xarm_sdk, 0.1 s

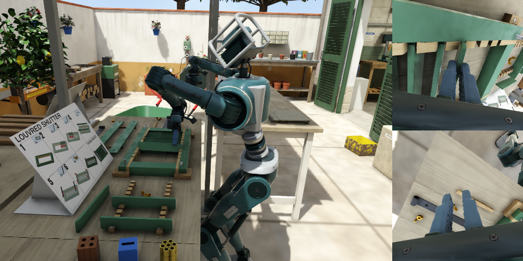R 377 -379 187, 0 0 -100, -87 50 0, 16. L 312 129 58, -14 64 -76, -20 73 65, 7. Base. Camera -118 1287 569, 25 -91 -34, -96 -28 3
right.set_servo_cartesian([376.7, -379.1, 186.6, 179.9, 0.1, -120.1])
right.set_gripper_position(122)
left.set_servo_cartesian([312.0, 128.6, 58.5, 139.2, 1.2, -165.9])
left.set_gripper_position(52)
base.move(0.0, 0.0, 0.0)

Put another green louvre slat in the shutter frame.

right.set_servo_cartesian([376.5, -379.0, 186.7, 179.9, 0.1, -120.1])
left.set_servo_cartesian([309.4, 139.6, 46.6, 139.2, 0.3, -165.2])
left.set_gripper_position(3)
base.move(-0.1, 0.1, 0.0)
